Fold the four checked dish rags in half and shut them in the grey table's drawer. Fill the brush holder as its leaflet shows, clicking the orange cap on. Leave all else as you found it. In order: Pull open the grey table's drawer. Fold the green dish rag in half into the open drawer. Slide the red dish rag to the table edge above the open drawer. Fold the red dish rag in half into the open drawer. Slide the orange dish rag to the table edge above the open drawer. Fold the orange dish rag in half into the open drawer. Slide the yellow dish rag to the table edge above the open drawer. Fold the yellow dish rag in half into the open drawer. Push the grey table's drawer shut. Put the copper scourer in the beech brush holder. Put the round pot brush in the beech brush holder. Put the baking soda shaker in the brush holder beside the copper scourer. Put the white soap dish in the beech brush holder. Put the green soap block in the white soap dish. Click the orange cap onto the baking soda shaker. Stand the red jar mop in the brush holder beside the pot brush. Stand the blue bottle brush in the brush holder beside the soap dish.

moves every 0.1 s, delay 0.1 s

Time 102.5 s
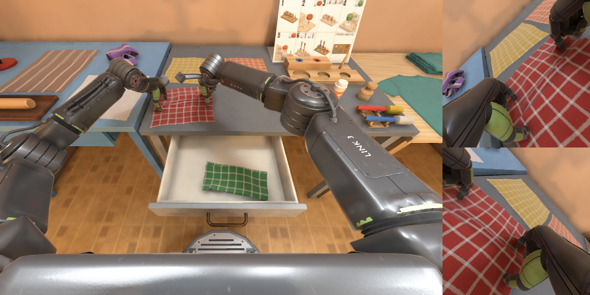C555 R483612394499600504475496597037t515511625i515582626m506544574r490540566l479539560e544558314 L438613387500600504490504401037t515489624i515418625m506456574r490460566l478461559e397575295 E500554

hold
L500505499
Rt501499500 Lt501500500
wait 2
Rt501499500 L500504499500500500500
hold
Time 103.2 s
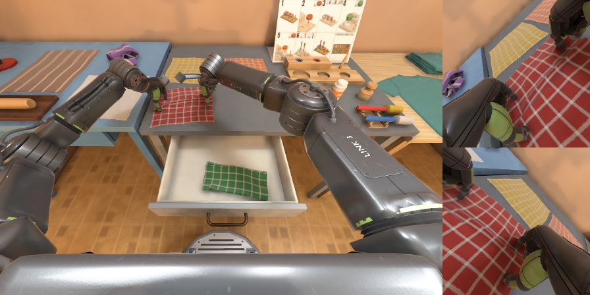C555 R483612394499600503475497597037t515511624i515582626m506544574r490540566l479539560e544558314 L437613387500600503490503401038t514489624i515418625m506456574r490460566l478461559e398575296 E500554

Lt502500501
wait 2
R501504500499500500500t502499500 L500504499500500500500
R501504500498500500500 L500505499498500500500
R501504499498500500500
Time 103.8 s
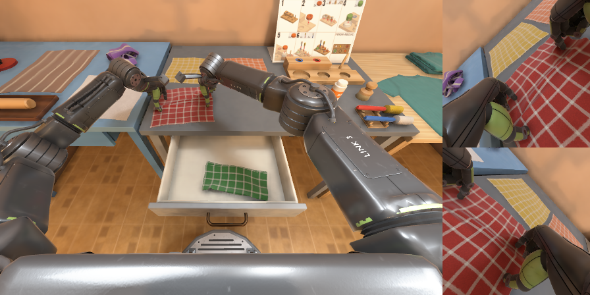C555 R483612394499600502475498597037t515511624i515582626m506544574r490540566l479539560e543558314 L437613388501600502489502401038t515489625i515418625m506456574r490460566l478461559e398575296 E500554

R501504499 L501504499
Rt501499501
Ri500501500
hold
Lt502500500
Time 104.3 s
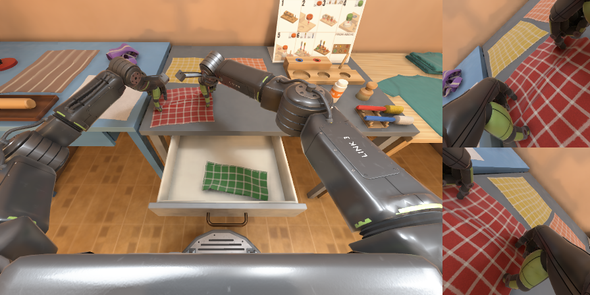C555 R483613394499600500475500597038t515511624i515583626m506544574r490540566l479539560e542558314 L437613388501600500489500401038t515489625i515418625m506456574r490460566l478461559e399574296 E500554

hold
R501505498
hold
Lt502499500
Rt501510500i500489500 Lt500489500i500512500
R501504499t500511500
Ri500488500 Lt500493500i500512500
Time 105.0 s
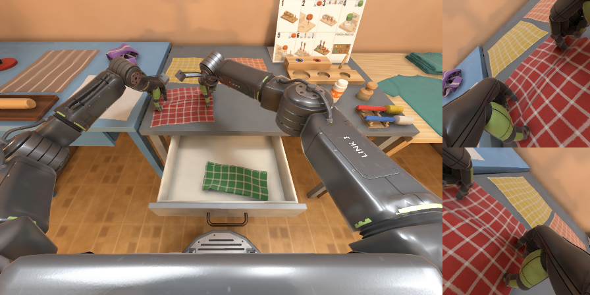C555 R483613394499600500475500597033t515512625i515578626m506544574r490540566l479539560e542558314 L438613387501600500489501401034t515488625i515423626m506456574r490460566l478461559e399575296 E500554

Rt501509499i501491498l500500499 Lt502482498i502515497m500500498r500500499l501500499
R501505501t502528493i503475492m500500497r500500498l500500498 Lt503464491i504531489m500500497r500500497l501500497
Rt505545485i506463483r500500497l501500497 L500505500t506450481i507539480m500500497
Rt506547481i506466482m500500497r500500497 Lt505458481i506529484m500500497r500500497l501500497
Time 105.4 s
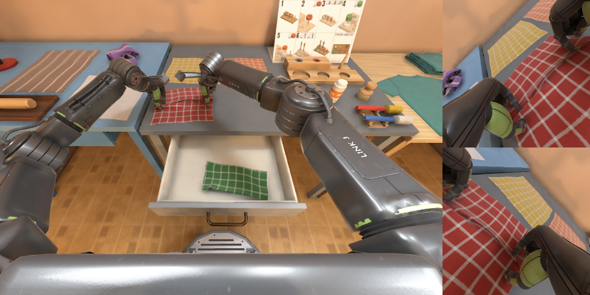C554 R483613394499600500475500597009t515526623i517555621m506543572r490540565l478539558e541558315 L437614388500600500489500401000t516466621i518450619m506456572r490460564l479461557e398575297 E500554

Rt503527488i503482491m500500497r500500497l501501497 Lt503475490i503516493m500500497r500500497
Rt503517494i502488496m500500497r500500497 Lt502482494i502511497m500500497l501499498
Rt502511497i501493499m500500497r500500497l500500498 Lt501488497i501506499m500500497r500500497l500499498
Rt502505499i500497500m500500497r500500497l500500498 Lt500494499i499502501m500500497l500500498
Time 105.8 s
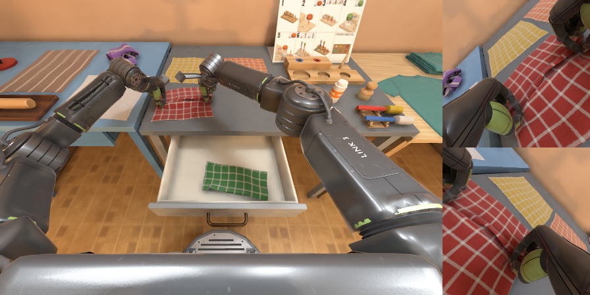C555 R483613394499600500475499597000t514540620i518547620m506543568r490540561l479540555e542558314 L438614387501600501489501401000t516463622i520450621m506456568r490460561l479460555e398575296 E500554

Rt502502500i499500501m500500497l500500498 Lt500497500i498500501m500500497r500499497l500500498
Rt502499501i499501502m500500497r500501497l500501498 Lt500498500i499499501m500500497l500499498
Rt501498502i499502502l500501498 Lt500499501i499498502m500499498
Rt501497502i500502502m500501499r499502499l500501499 Lt500500501i499497502m500499500r500498500l500499500
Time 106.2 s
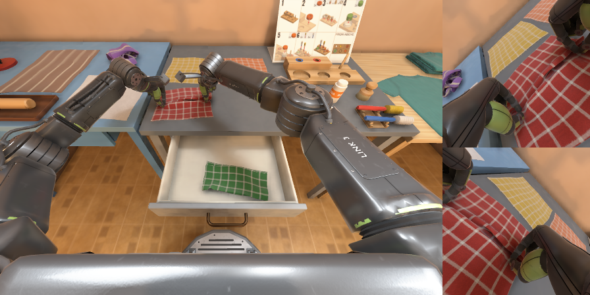C555 R483613394499600501475499597000t515539621i517550623m506544565r491540557l479540552e542558314 L438614387501600501489501401000t515463623i517449622m506456564r490459558l479460552e398575296 E500554

Rm500501501r499502501l500500501 Lm500500502r500499501l500500502
Rt500496501m500500502r500501502l500500502 L500504499m500501503r500500502
Ri499502501m500500503r500500503l501499503 Lm500501504r500501503l500501503
Rt500495502i499503501m500499504r500499503 Lt501493498i501507498
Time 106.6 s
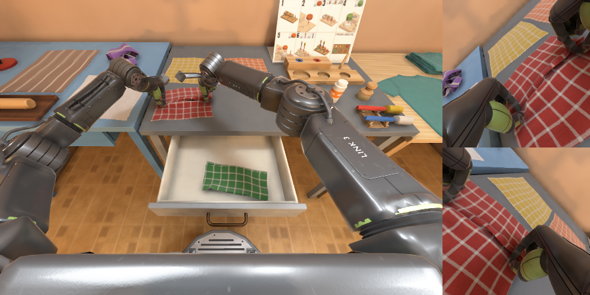C555 R483613394499600501475499597000t515539622i517551624m506544566r490542559l478541553e542558314 L438614388501600501489501401000t515463623i517447624m506456567r490459559l478459554e398575296 E500554

Rr500499503l501499502 Lt502483493i503517492m500500501l501500501
Rm500500503l500500502 Lt503473488i505525487m500499498r499499498l501499498
Rm500500502r500500502l500500502 Lm500500497
Rm500500502 Lm500500497r500499497
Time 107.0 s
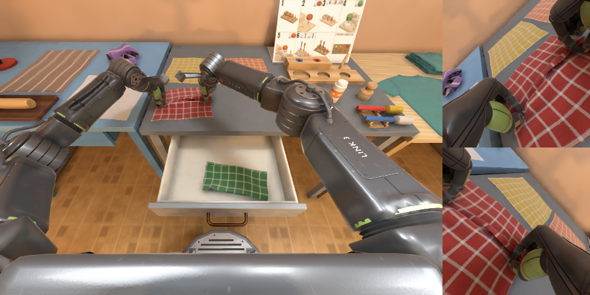C555 R483613394499600501475499597000t515539623i517552624m506544570r490541562l479540556e542558314 L438614388501600501489501401000t516463623i518449624m506456567r490459560l479459554e398575296 E500554

Rr500500502l500500501 Lt503472487i505525486m500500497r500499497l500499498
Rm500500501
Rm500500501l500500501 Lm500499498
Li505526486r500499499l500500499
Ri499503501 L500503499
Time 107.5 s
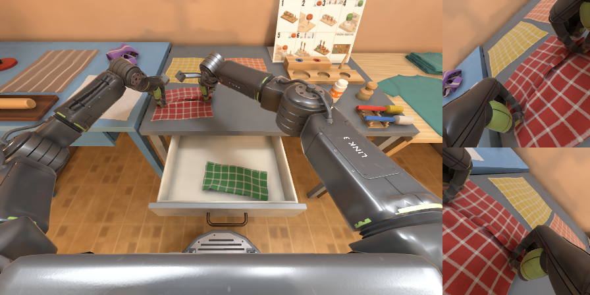C555 R483613394499600501475499597000t515539623i517552624m506543572r490541564l478540558e542558314 L438614388501600501489501401000t515462623i517449624m506455563r490457556l478458551e398575296 E500554

R502501499 L500501499
R502499498 L500498499t503471487
R502496498 L500495499i505526485
R502494498i500502501m500500501 L500492499
R501491498 L500489499t503470486
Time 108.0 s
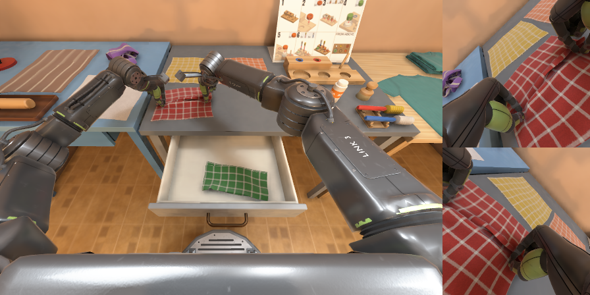C555 R482611394499600500474499597000t515536624i516554625m506543572r490541564l478540558e541556315 L436611388501600501490501400000t515463624i517450624m506455563r490457556l478458551e398573296 E500554

R501490498t500494500i499510500m500500502r500500502l500500501 L501488499i505527485
R501490499t500491500i498513500 L501489500
R502493499r500499501 L501492500
hold
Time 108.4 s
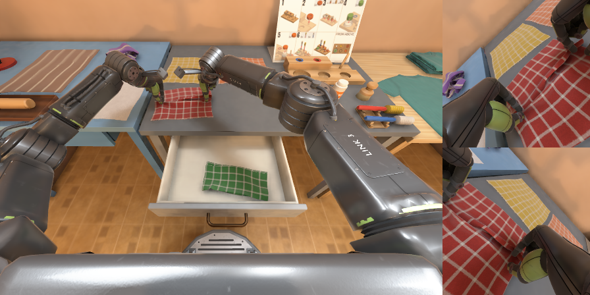C555 R482607394499600501474499597008t515530624i516562625m506543574r490541566l478540559e542554315 L436607388501600501490501400000t515463624i517450624m506455563r490457556l478458551e397571296 E500554

Ri500502500l501499501
hold
Rt500496500i500504500
hold
hold
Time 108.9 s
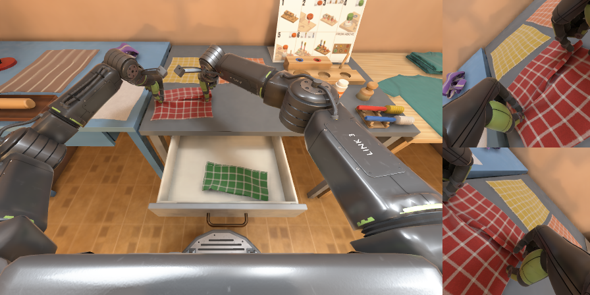C555 R482607394499600500474499597016t515525624i515568625m506544574r490540566l479539560e542554315 L436607388501600501490501400000t515463624i517450625m506455563r490457556l478458551e398571296 E500554

hold
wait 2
R501499497 L501499498
R501500494500501500500 L501500498500501500500
R502501491500502500500 L501502497
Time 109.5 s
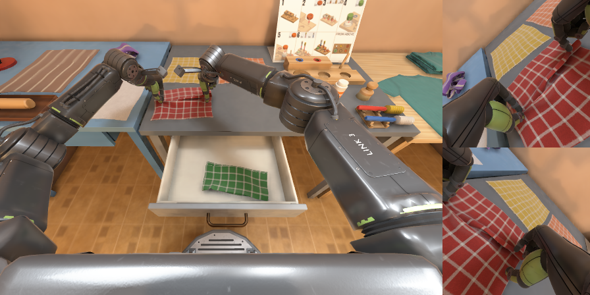C555 R482607394499600500474499597020t515522624i515571625m506544574r490540566l479539560e542554315 L436607388501600501490501400000t515463624i517450625m506455563r490457556l478458551e397571296 E500554

R502502490500502500500 L500503496500501500500
R501502489499502500500 L501504496500502501500
R501502489499503500500 L501504496
R501502488 L501504496500502500500
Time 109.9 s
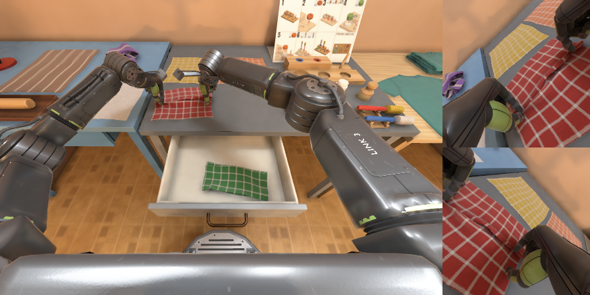C555 R482608391499600500477500597020t515522624i515571625m506543574r490540566l479539560e546554315 L436608387500600501488501401000t515463624i517450625m506455563r490457556l478458551e397572296 E500554

R502502489500502500500 L501503497500502500500
R502502491500502499500 L501502497
R501501493 L501501497499501500500
R500500496499501500500 L501500498
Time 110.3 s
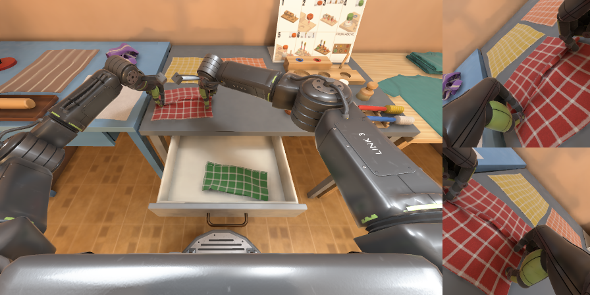C555 R482610387500600500481500598020t515522624i515571625m506543574r490540566l479539560e549554315 L436610386500600500486500401000t515463624i517450625m506455563r490457556l478458551e396572295 E500554

L501499499
R501499499
hold
hold
L501499499
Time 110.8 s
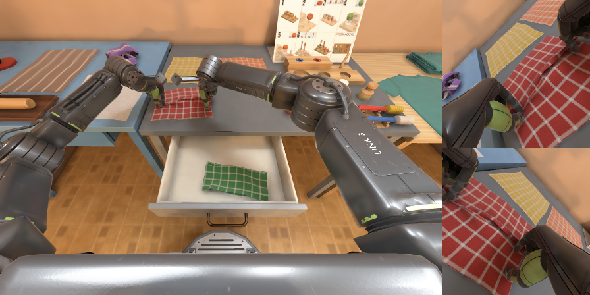C555 R482610386500600499481501598020t515522624i515571625m506543574r490540566l479539560e548554315 L436611386500600500485500401000t515463624i517450625m506455563r490457556l478458551e396572295 E500554

R501500499 L501500499
hold
R501500498 L501500499
R501500498 L501500499
R501501499
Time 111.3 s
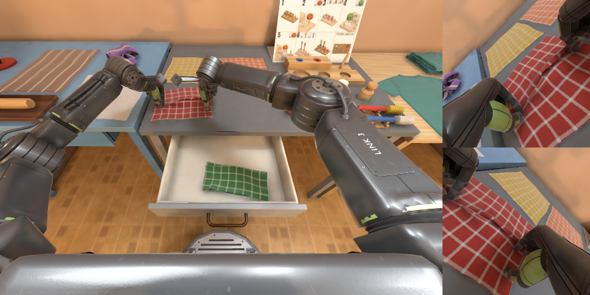C555 R482610386500600499481501598020t515522624i515571625m506543574r490540566l479539560e548554315 L436611386500600500485500401000t515463624i517450624m506455563r490457556l478458551e396573295 E500554

hold
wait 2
R501499498 L501500498
R501500496 L501500496
R501500494 L500500495
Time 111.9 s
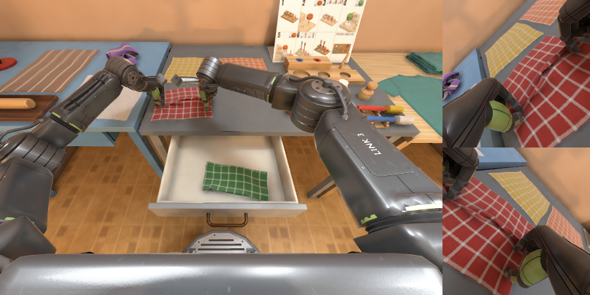C555 R482611386500600499481501598020t515522624i515571625m506543574r490540566l479539560e548554316 L436611386500600500485500401000t515463624i517450624m506455563r490457556l478458551e396573295 E500554

R501500492 L500499493
R501500490 L501500491
R502500489 L501500490
R502500489i500497500 L501500490
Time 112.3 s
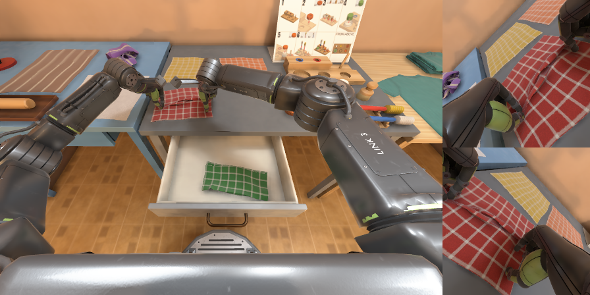C555 R482611383500600499481501598021t515522624i515573625m506543574r490540566l479539560e550554315 L436611383500600500485500401000t515463624i517450625m506455563r490457556l478458551e394573293 E500554

R502500489 L501500490
R502501489 L500500490
R502501489i501496500 L501500490
R502500488 L501500490
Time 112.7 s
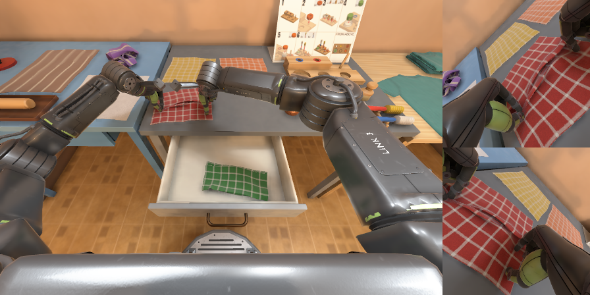C555 R483611379500600500481500598022t515522624i514573626m506543574r490540566l479539560e553553316 L436611380500600500485500401000t515463624i517450625m506455563r490457556l478458551e392574291 E500554

R502501488i501495499 L501500490
R502501489i500495499 L500500490
R501500489i500495499 L501500490
R501500489 L501500491
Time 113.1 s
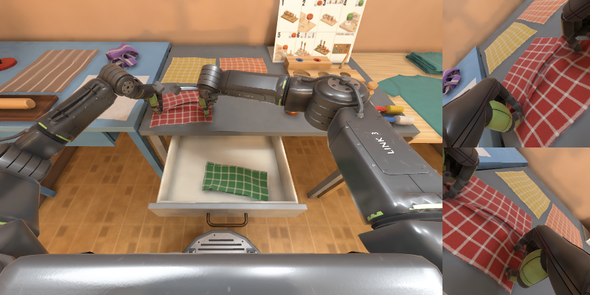C555 R483611375500600500482500598021t515522624i515572625m506543574r490540566l479539560e556553316 L436611376500600500485500401000t515463624i517450625m506455563r490457556l478458551e390574289 E500554

R501500489 L500500491
R502500491 L501500492
R502500493t500499501 L501500494
R501500495 L501500495
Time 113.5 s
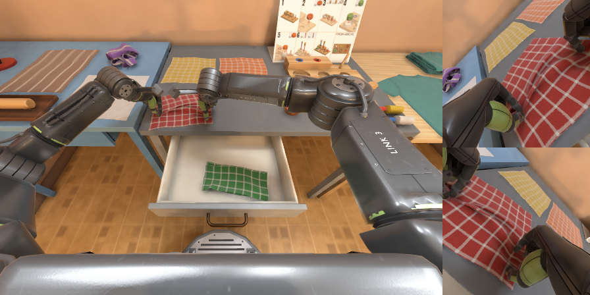C555 R483611371500600499481501598019t515523624i515570625m506543574r490540566l479539560e558553316 L436611373500600500485500401000t515463624i517450625m506455563r490457556l478458551e388574287 E500554

R501500497
Ri501499500
hold
Rt500496500i500501500
Rt501495500
R501498499t501488500i500508500 L501499499t503474489i504523488m500500501l500500501
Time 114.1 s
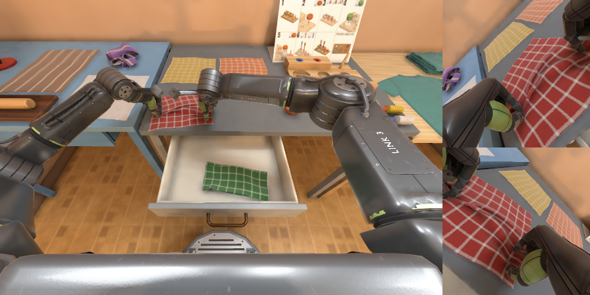C555 R483611371500600499481501598017t515525624i516569625m506543574r490540566l479539560e558553316 L436611372500600500485500401000t515463624i517450625m506455563r490457556l478458551e388574286 E500554

R501495499t501488500i500509500 L501498499t501492496i501504497m500499503r500500503l501502502
R501492499t500490500i499508500 L501497499t500513500i499481501m500501506r500502505l500501504
R501491499t499499500i499502500 L501495499t500521501i498474501m500503509r500503508l500501505
R501491499t499503500 L501493499t499523501i497473501m500501507r500502506l500501504
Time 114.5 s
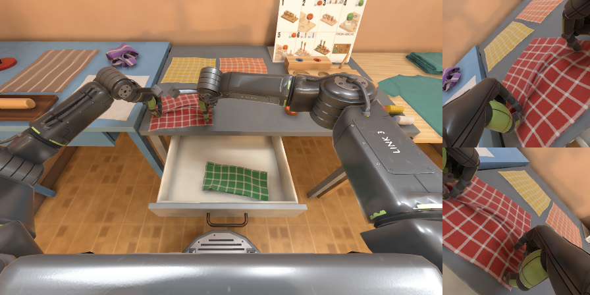C555 R483609370500600499481501598033t516513624i515578625m506543574r490540566l479539560e558552316 L436611372500600499485499401000t516463623i517446624m506455566r490458559l478460553e388574286 E500554

R501492499t500504500 L500492500t500512500i499488500m500500505r500501505l500500502
R501492499 L500492500t500503500r500500502l501500502
R501492500 L501492499i500501500
R501492500 L501491499
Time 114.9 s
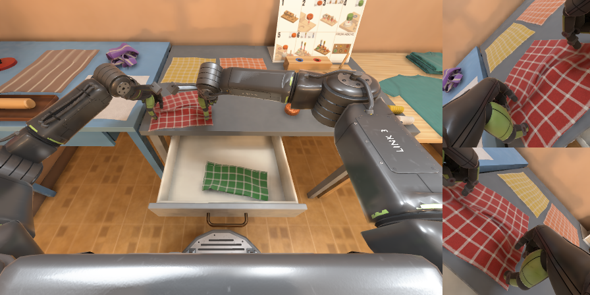C555 R483606370500600499481501598030t515516624i515578625m506543574r490540566l479539560e559550316 L436609372500600500485500401030t515484624i515422625m506457574r490460566l478460557e388573287 E500554

R500493499 L501490499l500500501
R500493498 L501489499
R501493499 L501489499l500501501
R501494499 L501491499
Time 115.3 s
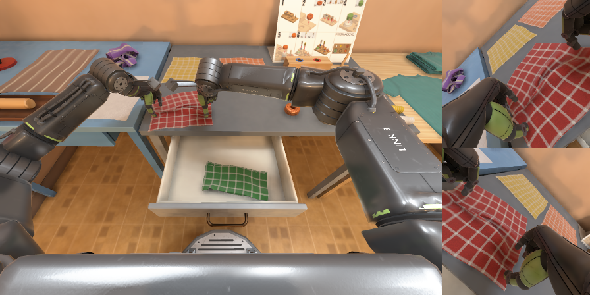C555 R483604370500600499481501598030t515516624i515578625m506543574r490540566l479539560e559549316 L436605372500600500485500401029t515484625i515422625m506457574r490460566l479460559e388572287 E500554

hold
hold
R501499499
hold
B496500500
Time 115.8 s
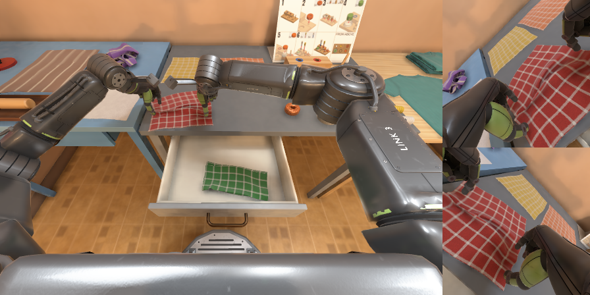C555 R483602370500600499481501598030t515516624i515578625m506543574r490540566l479539560e559548316 L436603372500600500485500401029t515484625i515422625m506457574r490460566l478461559e388571288 E500554

B483498500
L501497497 B469496501
B462496501
B467497501
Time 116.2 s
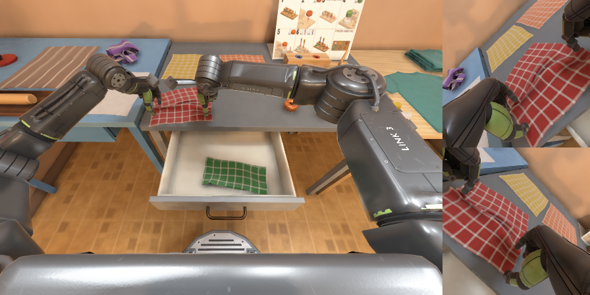C555 R486604368500600498482502598030t515516624i515578625m506543574r490540566l479539560e562549314 L439605370500600499484499401029t515484625i515422625m506457574r490460566l478461559e390572287 E500554

B480498500
hold
hold
hold
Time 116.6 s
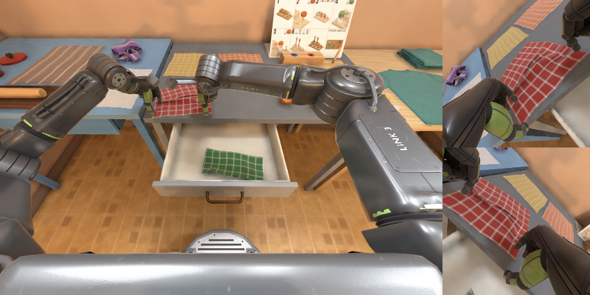C554 R479601371500600499481501598030t515516624i515578625m506543574r490540566l479539560e555548317 L432602372500600500485500401029t515484625i515422625m506457574r490460566l478461559e384571289 E500554

hold
hold
hold
hold
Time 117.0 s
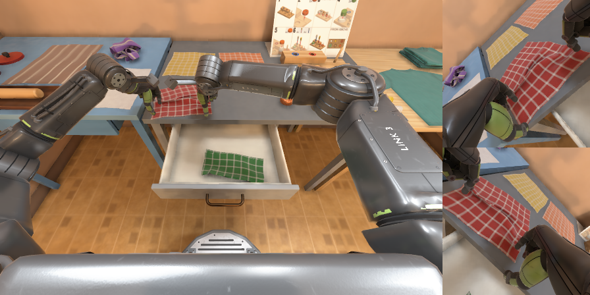C555 R487601368500600499483501599030t515516624i515578625m506543574r490540566l479539560e562547313 L439602370500600500484500401029t515484625i515422625m506457574r490460566l478461559e390570287 E500554

hold
hold
R501501500499500500500 L500500498499500500500
R502502501499501500500 L499502496
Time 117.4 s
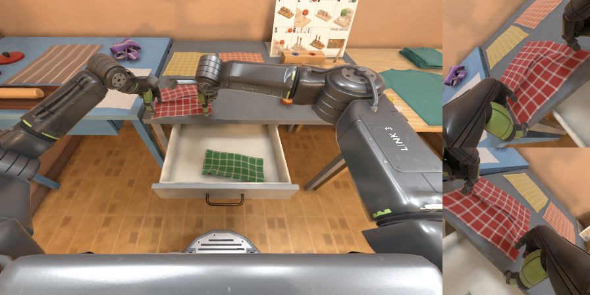C555 R487602369500600499483501599030t515516624i515578625m506543574r490540566l479539560e561547313 L439602371500600499484499401029t515484625i515422625m506457574r490460566l478461559e390570287 E500554

R502505504498501500500 L497506496497500500500
R503508506496501500500 L496508496496500500500
R503509506496501500500 L496509495496500500500
R503508506496502500500 L495509495496500501500
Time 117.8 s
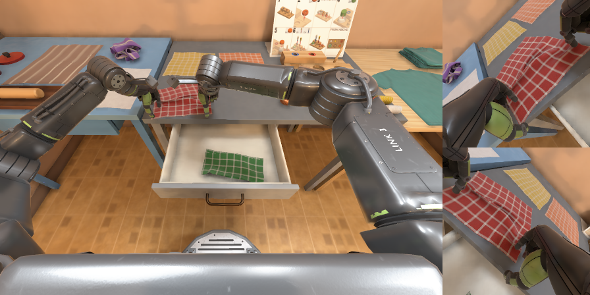C555 R487605371500600494484506599030t515516624i515578625m506543574r490540566l479539560e560549313 L438605370500600495484495401029t515484625i515422625m506457574r490460566l478461559e390570287 E500554

R502506505 L497507496496500501500
R502504503498501501500 L499504497
L500501498499500500500
hold
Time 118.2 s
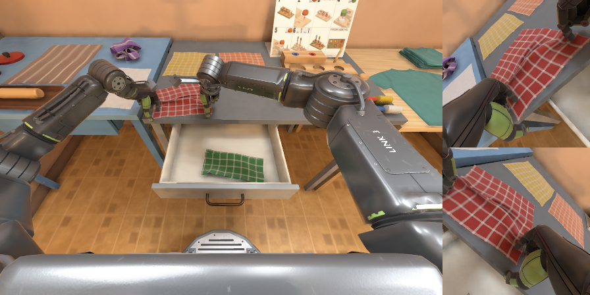C555 R488608373499599490486510599030t515516624i515578625m506543574r490540566l479539560e558551313 L436609368500600490484490402029t515484625i515422625m506457574r490460566l478461559e390571287 E500554

hold
hold
R501500499
L501499499
R501500499 L501500499
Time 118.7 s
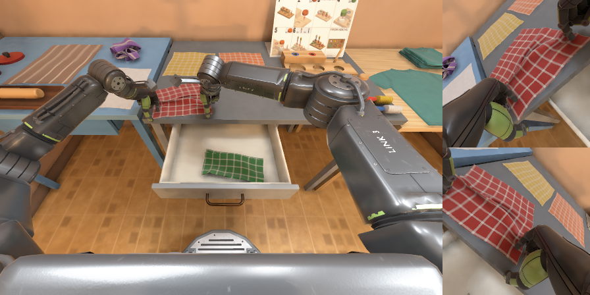C555 R488608373499599490486510599030t515516624i515578625m506543574r490540566l479539560e558551313 L436609368500599490484490402029t515484625i515422625m506457574r490460566l478461559e390571287 E500554

R501500499 L501501499
hold
R501500499 L501500499
R501501499 L501500499
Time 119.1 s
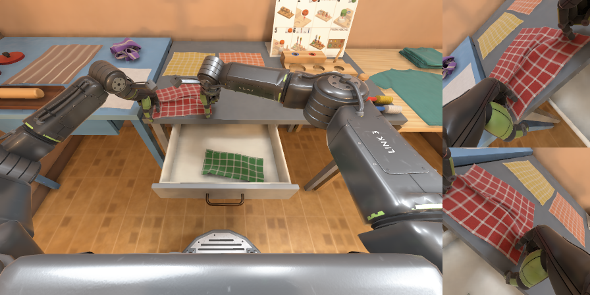C555 R488608373499599490486510599030t515516624i515578625m506543574r490540566l479539560e558551313 L436609368500599490484490402029t515484625i515422625m506457574r490460566l478461559e390571287 E500554

hold
hold
hold
R501499498 L501499498
R501500496 L501500497
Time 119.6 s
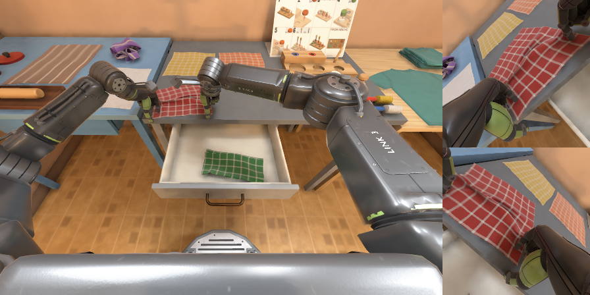C555 R488609373499599490486510599030t515516624i515578625m506543574r490540566l479539560e558551313 L436610368500599490484490402029t515484625i515422625m506457574r490460566l478461559e390571286 E500554

R501500494 L501500496
R501500492 L501500495
R501501490 L501501493
R501500489i501497500 L501500493i501502500
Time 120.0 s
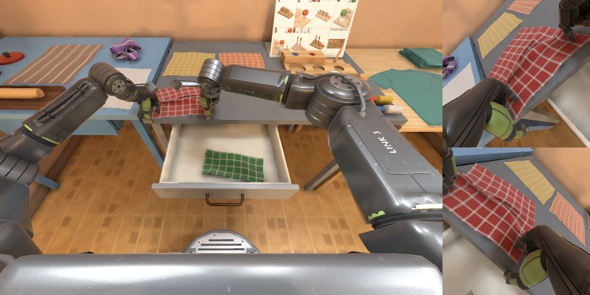C555 R488609371499600490486509599031t515516624i514580625m506543574r490540566l479539560e559551313 L436610367500600490484491402030t515484625i515421625m506457574r490460566l478461559e389572286 E500554

R501500488 L501500492i501504500
R502500488i501495500 L501500492
R502499488 L501500493i501505500
R501499489 L501500493
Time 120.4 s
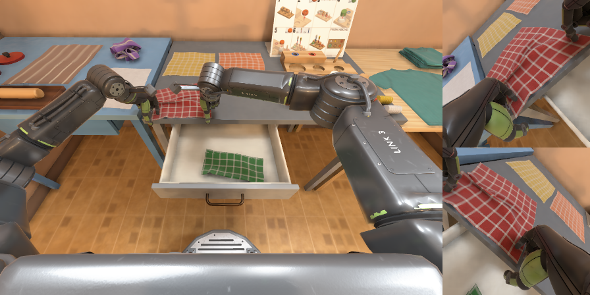C555 R488609367499600491486509599030t515516624i515578625m506543574r490540566l479539560e561551313 L436610364500600491484491402030t515484625i515421626m506457574r490460566l478461559e388572284 E500554

R501499489i500497500 L501500492i500505500
R502499489 L501500492
R502499490 L501500493
R501499491 L501500494i500503499
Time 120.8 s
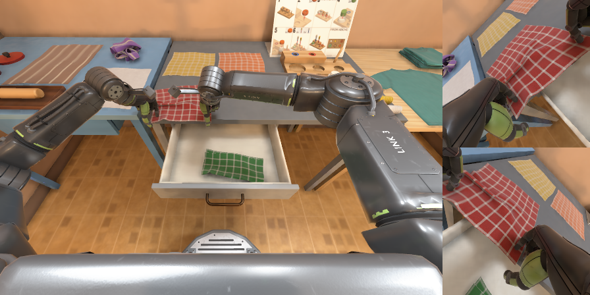C555 R488609362499600490486510599029t515516624i515576625m506543574r490540566l479539560e563550313 L436610362500600491484491402029t515484625i515423626m506457574r490460566l478461559e386572282 E500554

R501500492 L501500495
R501500493 L501499495
R501500494i500499500 L501499496
hold
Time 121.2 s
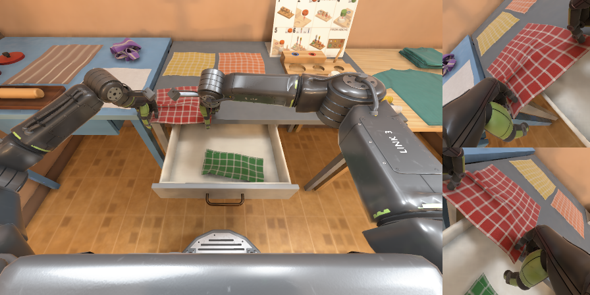C555 R488609360499600490486509599029t515516624i515577625m506543574r490540566l479539560e564550313 L436610360500600490484490402028t515484625i515424625m506457574r490460566l478461559e386572281 E500554

hold
Li501500501
hold
R501500499501500499500 L501499499501500500500
R501500498504500499500 L501500498504500500500i500499500
R501500497507500500500 L501500498508500500500
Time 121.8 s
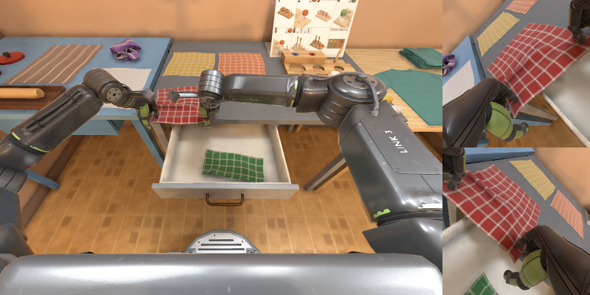C555 R488609359500600492486508599030t515516624i515577625m506543574r490540566l479539560e564550313 L436610360500600492484492402028t515484625i515425626m506457574r490460566l478461559e385572281 E500554

R501500497510500501500 L501500497510500500500
R501500498512500500500i500499500 L501500497512500500500i500498500
R501501497514500500500i500501500 L501500498514500500500i500499500
R501501497515500500500 L501500498515500500500
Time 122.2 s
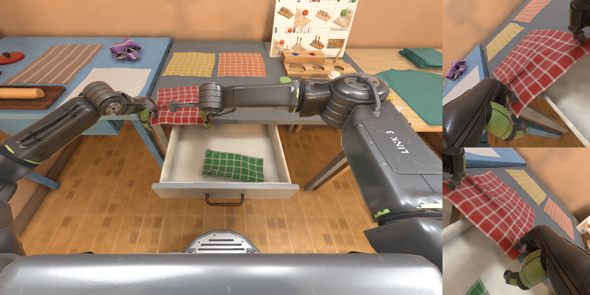C555 R488610359500600508486493599029t515516624i515576625m506543574r490540566l479539560e566550313 L436610360500600507484507402029t515484625i515423625m506457574r490460566l478461559e382573276 E500554

R501502497515500500500 L501500497515500500500
R500502497515500500500i500501500 L501501497516500500500
R500502497515500500500 L501501498515500500500
R500501498515500500500 L501502498515500500500
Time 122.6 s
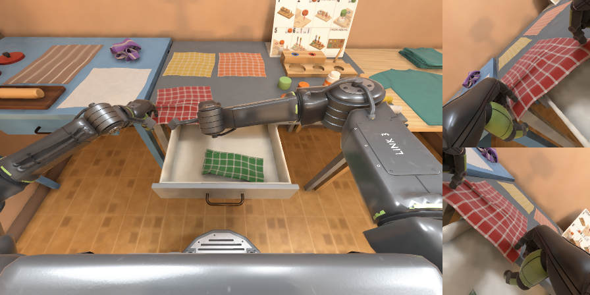C555 R488611359501596530486471595029t515516624i515577625m506543574r490540566l479539560e566552313 L436611360500595530484530406029t515484625i515423625m506457574r490460566l478461559e379575269 E500554

R500502500515500500500e493502501 L502502499515500500500
R499503500515500500500e482484502 L502503500515500500500e500512487
R500503500515500500500e466462502 L502502502515499500500
R500501502514500500500e457456499 L502502502515499500500
